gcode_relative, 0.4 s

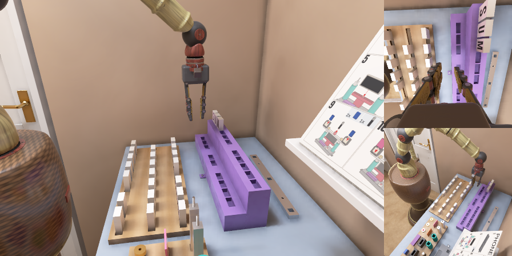R 665 84 1018, 1 1 -100, 98 -18 1, 31. Base. Camera 395 -714 1303, 28 88 -38, 95 -31 -2

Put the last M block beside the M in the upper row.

G91 G1 X-89.9 Y-27.5 Z-22.8
